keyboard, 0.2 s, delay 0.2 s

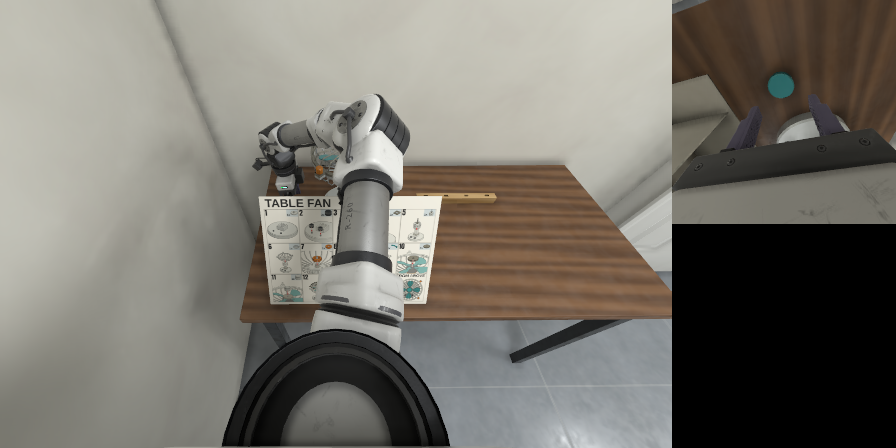R -129 615 590, 12 99 0, 1 -1 100, 66. Base. Head 0 52. Camera 701, 0 78 62, 100 0 0

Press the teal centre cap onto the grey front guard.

> f12
